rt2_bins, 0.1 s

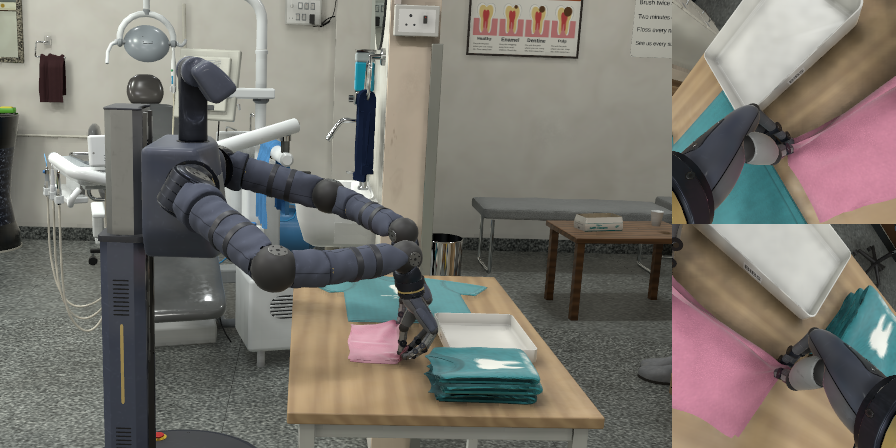R 567 -297 27, -43 -2 -90, 90 5 -43, 0, tips 17 41 124, 22 52 126, 7 49 126, -12 47 121, -28 49 109. L 582 -80 26, -44 2 -90, -90 5 44, 0, tips 16 -42 125, 22 -52 126, 3 -46 124, -13 -47 122, -27 -49 109. Base. Camera 378 -2135 705, 1 98 -21, 100 -1 3

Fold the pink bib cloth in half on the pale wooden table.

0 128 128 128 128 128 128 255 128 128 128 128 128 128 128 128 128 128 128 128 128 128 128 129 128 127 128 128 128 255 128 128 128 128 128 128 128 128 128 128 128 128 128 128 128 128 128 128
